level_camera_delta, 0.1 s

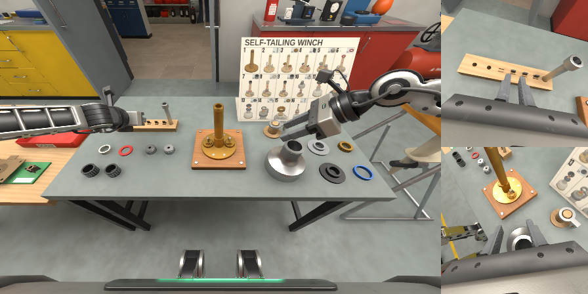R 193 297 311, -58 77 27, 43 1 90, 49. L -324 386 466, 1 67 74, 100 0 -1, 17. Base. Head 0 50. Camera 471, 0 77 64, 100 0 0

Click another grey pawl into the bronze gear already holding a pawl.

R500500500 L500508505500500500500 B500500500
